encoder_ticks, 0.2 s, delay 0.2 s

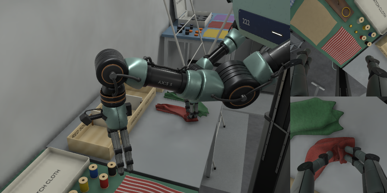R joints -46 24 108 11 -62 -73, 137 -372 31, -1 -13 -99, 9 99 -13, 26, tips 0 -22 146, 12 22 147, -12 21 146. L joints 45 -17 64 -13 -109 98, 613 96 313, 0 0 -100, 0 -100 0, 126, tips 0 75 145, 12 -74 147, -12 -74 147. Torso joints 940. Base. Camera 733 662 800, -29 -82 -50, -94 34 -1
1521,2320,3273,2168,1345,1222,26,0,-22,146,12,22,147,-12,21,146,2557,1858,2771,1905,807,3161,126,0,75,145,12,-74,147,-12,-74,147,940,0,0,2048

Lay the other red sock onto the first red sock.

1553,2164,3269,1880,1267,1230,30,0,-23,146,12,24,147,-12,24,147,2557,1857,2770,1905,807,3161,126,0,75,145,12,-74,147,-12,-74,147,940,0,0,2048
